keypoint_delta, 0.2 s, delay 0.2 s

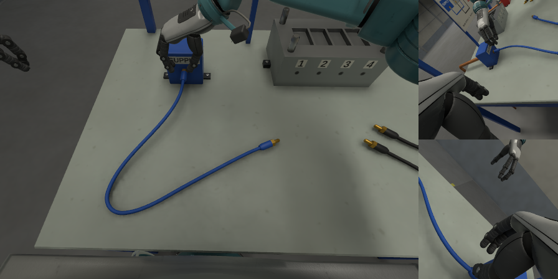R -68 313 392, -12 99 6, -99 -12 4, 28, tips 15 25 124, 24 68 126, 6 68 126. L -413 255 291, 0 100 0, -78 0 -63, 96, tips 15 12 123, 21 -104 125, 4 -107 125. Base. Head 1 59. Camera 420, 0 86 51, 100 0 0

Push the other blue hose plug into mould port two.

R511508481513499494509500522t500500500i500500500m500500500 L500500500t500500500i500498499m500500500 E500500
